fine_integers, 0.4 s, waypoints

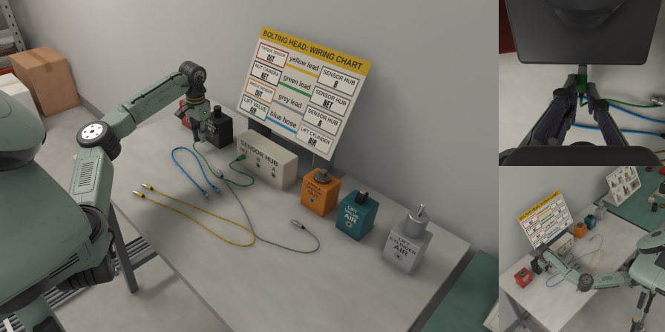R 804 275 60, 4 0 -100, -8 -100 0, 13. Base. Camera 92 -593 801, 59 52 -62, 67 -74 1
80437,27531,6013,31383,-1225,623,1280,0,0,0

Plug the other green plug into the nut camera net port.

80436,27531,6013,31379,-1249,632,0,26,0,-2
